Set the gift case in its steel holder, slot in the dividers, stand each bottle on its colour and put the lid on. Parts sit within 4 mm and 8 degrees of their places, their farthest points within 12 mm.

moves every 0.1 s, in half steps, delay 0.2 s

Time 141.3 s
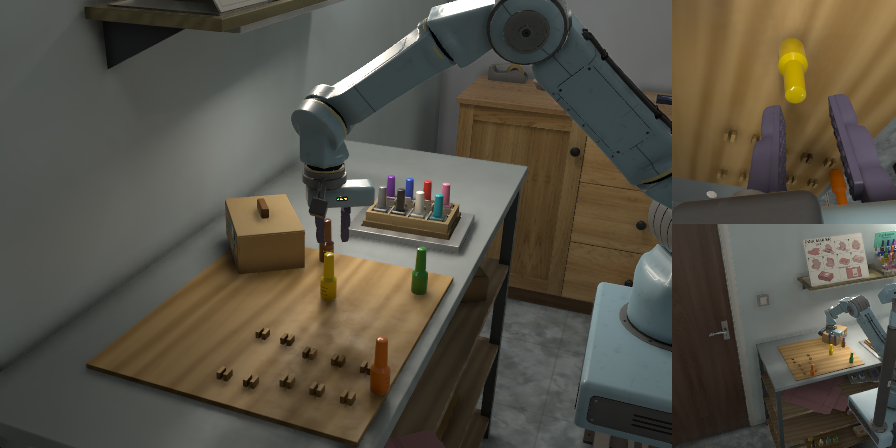C524 R498633522501600501599499513027e563540499

hold
R500514500
R500528500
R501542502
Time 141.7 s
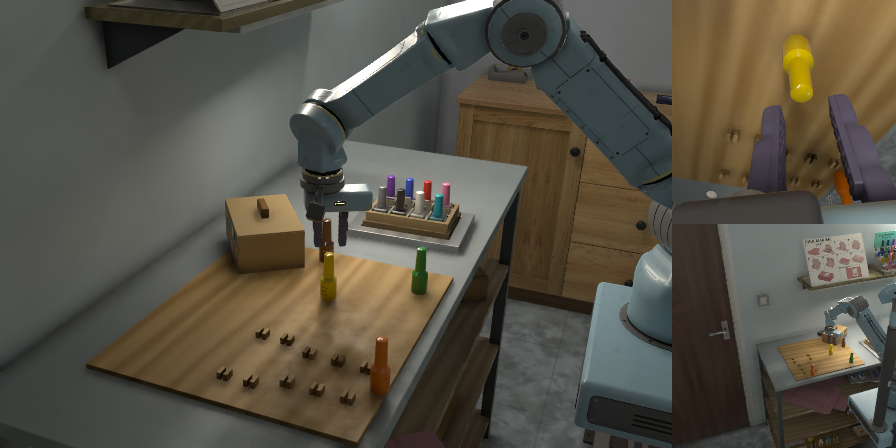C524 R498633522500600500599500513027e562540499

R504546501
R506538502
R504522501
R504508501
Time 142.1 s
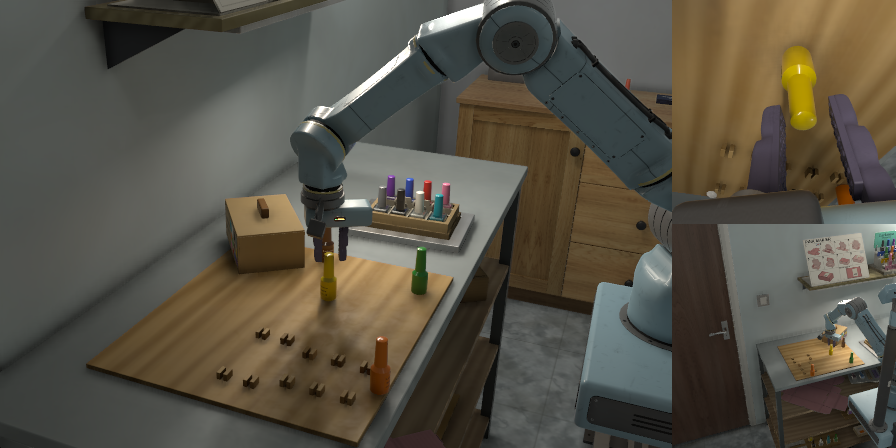C524 R499642522500600500599499513027e559543499

hold
R500500500
R500500500500500500472
hold
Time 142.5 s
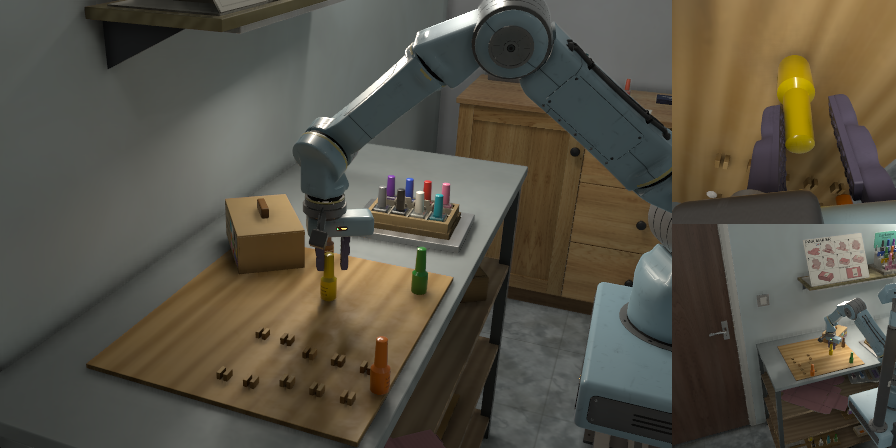C524 R499644522500600500599500513027e559543499

hold
hold
hold
hold
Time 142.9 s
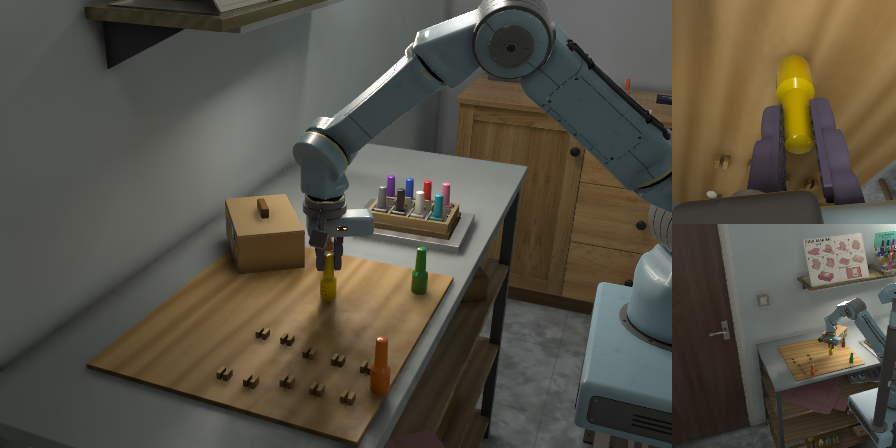C524 R499644522500600500599500513015e559543499

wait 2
R501482502
R502462509
R510448532
R520448557
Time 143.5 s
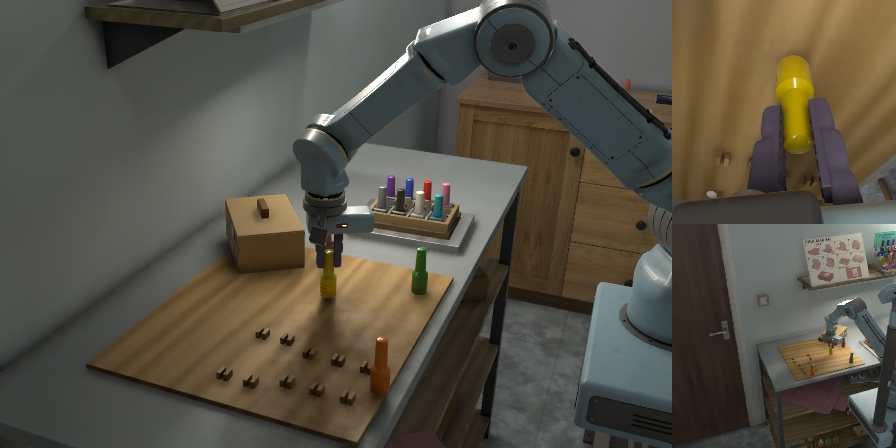C524 R499640523500600500599500513015e561542500

R528452578
R532460588
R532466594500498500500
R534468596
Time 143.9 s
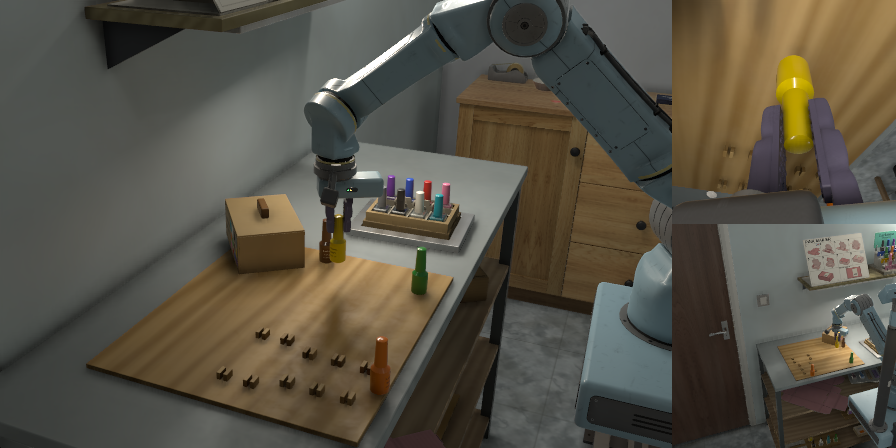C524 R505630538500600500599500513015e566536507

R534472594500498500500
R534474594
R534476596500498500500
R535478599
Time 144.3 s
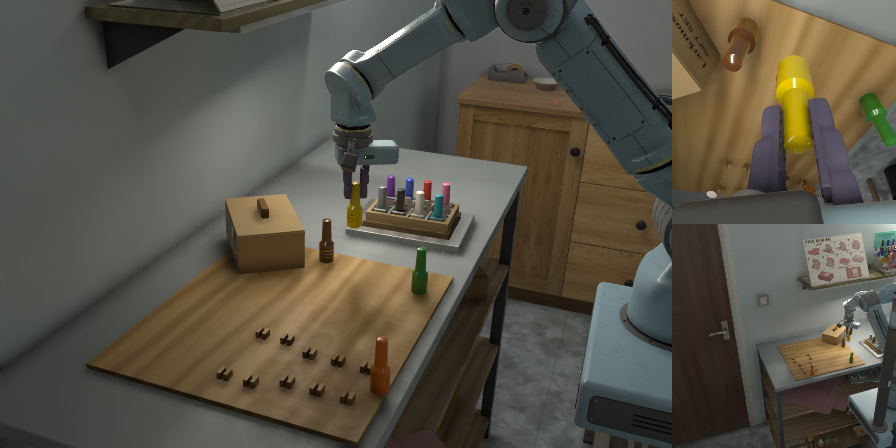C524 R512623559500600500599500515015e571534518

R535480599501498498500
R533482598
R533484598500498500500
R536488597
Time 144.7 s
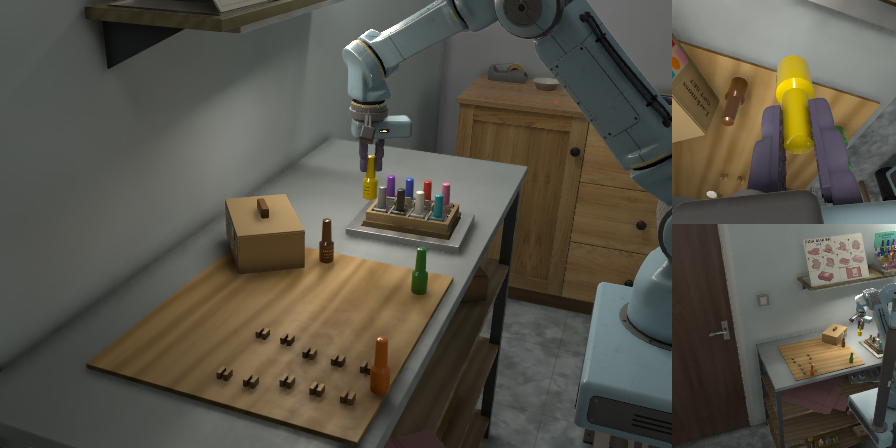C524 R520619580501600500599499516015e573536529

R534500594
R530514587
R521534566
R512546539
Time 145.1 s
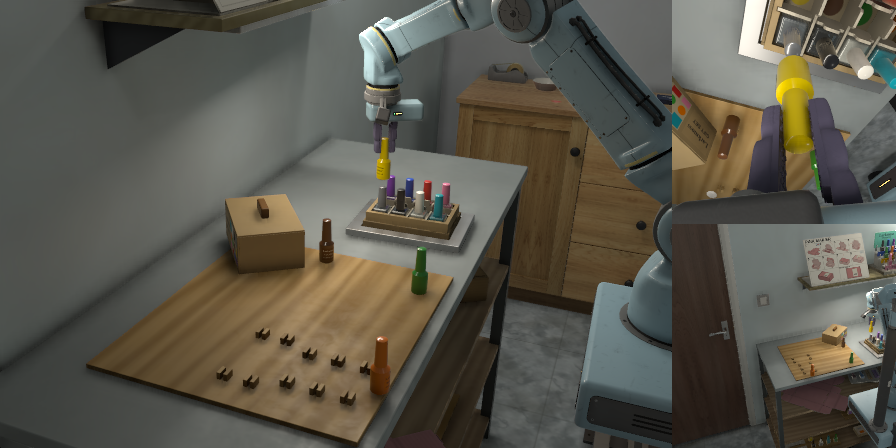C524 R527619600501600499599499517015e575541541

R506546516
R503536505
R501520498
hold
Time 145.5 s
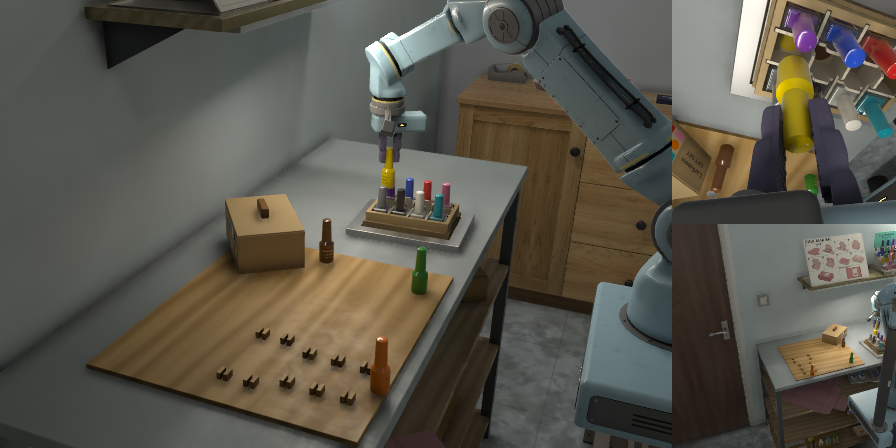C524 R529628605501600500599499517015e573545546

hold
hold
R498508501
R498516501
R500526500
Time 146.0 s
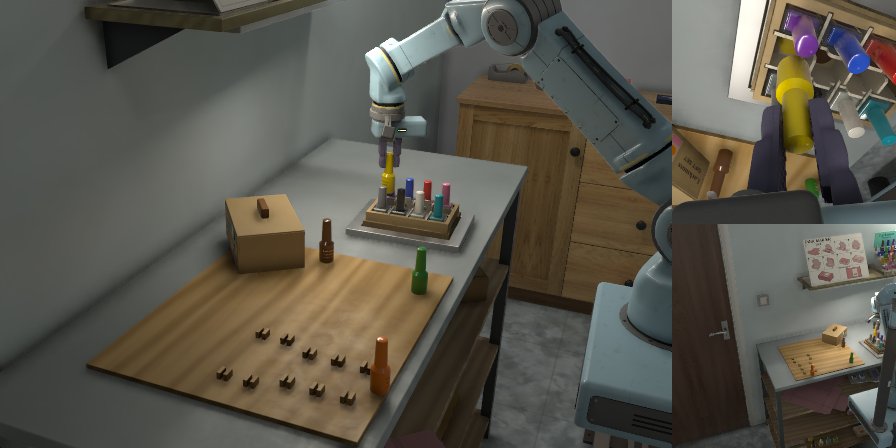C524 R528629605501600500599499517015e573546546

R502532501
R500538500
R500540500
R501536498
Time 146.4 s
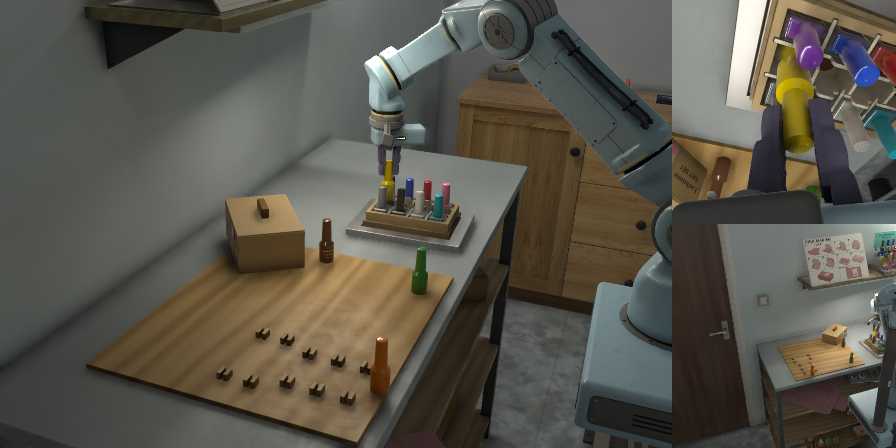C524 R528636605501600500599499517015e571548548

R500528500
R500520500
R500512500
R500506500
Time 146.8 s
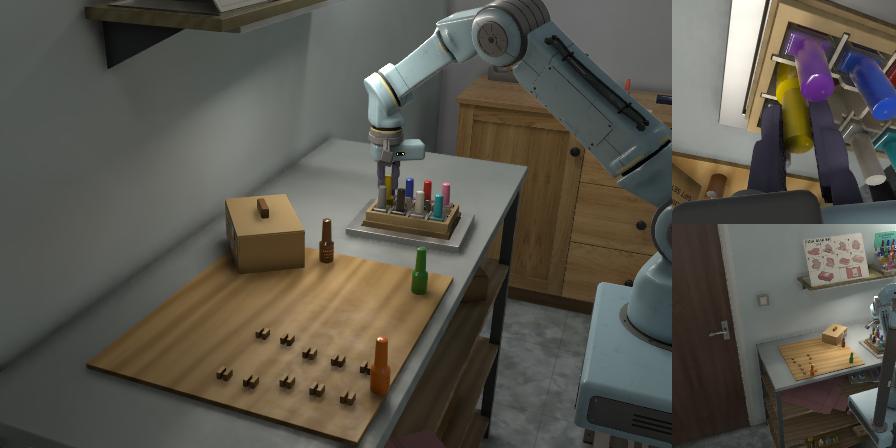C524 R528642605501600500599499517015e570551549

hold
hold
R500502500500500500510
R500502500500500500507
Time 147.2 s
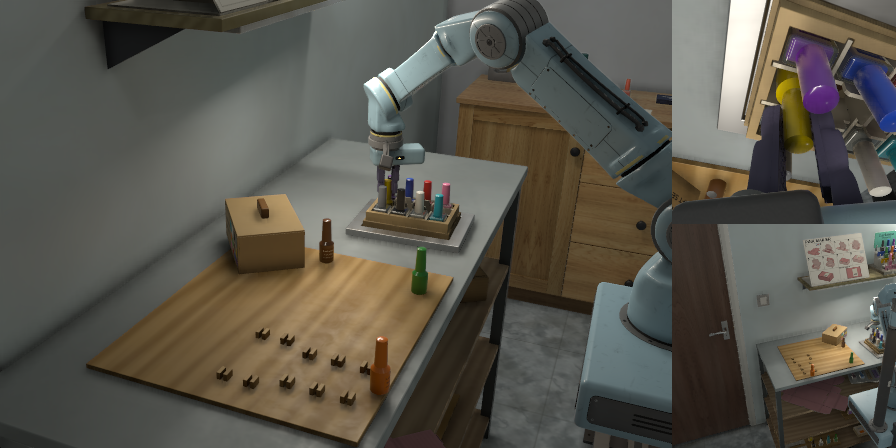C524 R528643605501600500599499517015e570551549

hold
hold
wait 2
R498464499
R497434497
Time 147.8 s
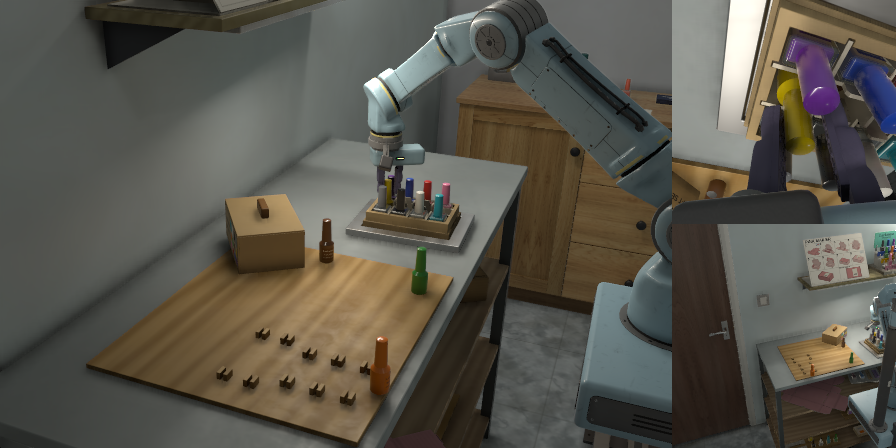C524 R528643605501600500599499517023e570551549

R486430482
R473452462500500500505
R456468432
R446478410500502500500
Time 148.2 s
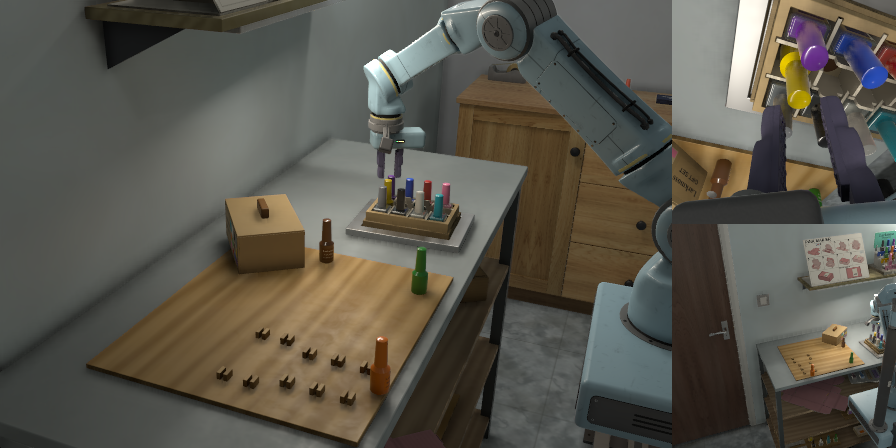C524 R526631603500600500599500517023e571546544

R436486400
R435494397500502500500
R435500397500504500500
R436504400
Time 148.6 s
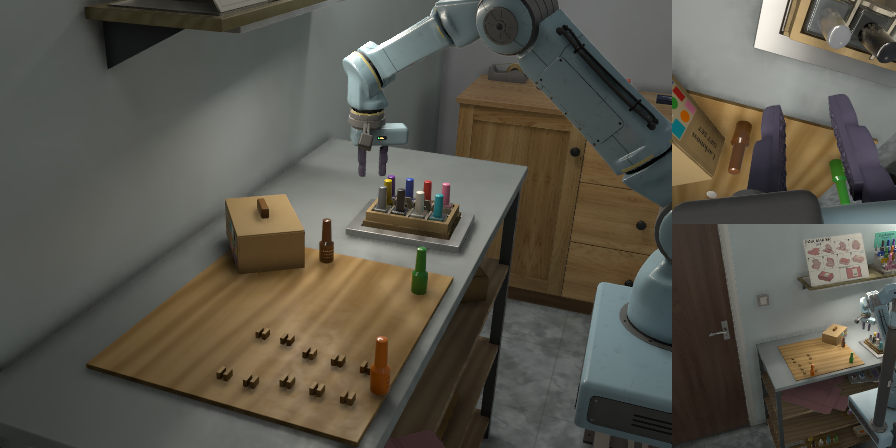C524 R514627584500600500599500516028e567543531

R439510406
R448516417500502500500
R464526442
R478528465
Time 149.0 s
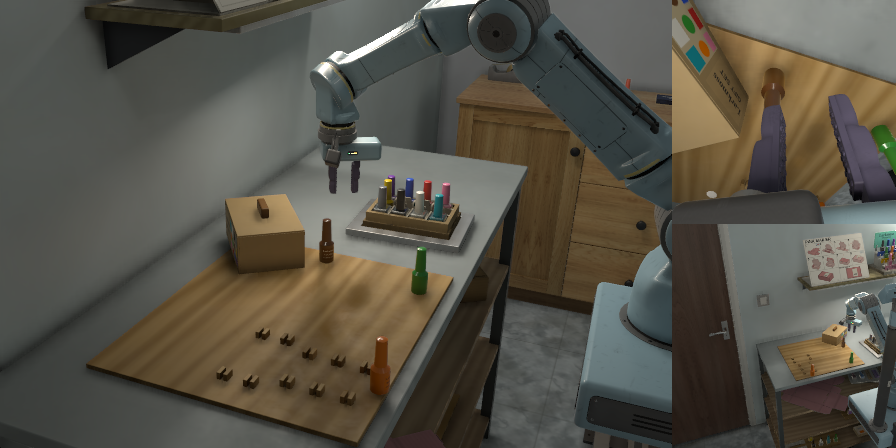C524 R500629561501600500599499513028e561544520

R491518487
hold
hold
R500500500
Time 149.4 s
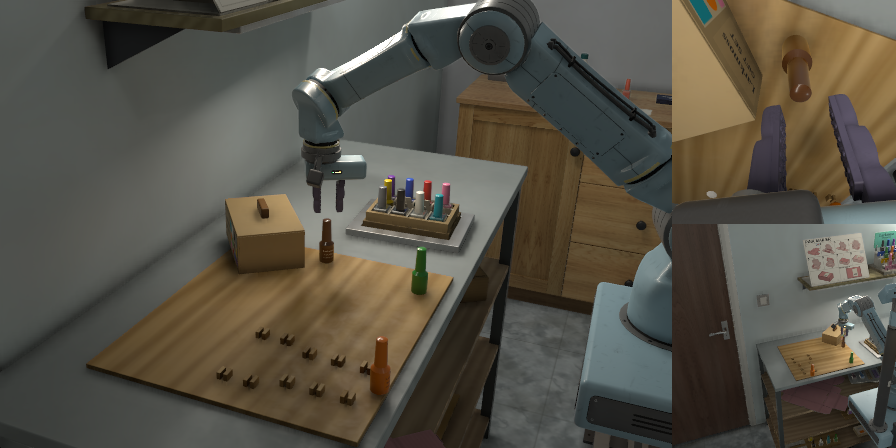C524 R497633556500600500599499513028e559547518

R500502500
R500514500
R499528502
R499540502
R502546501
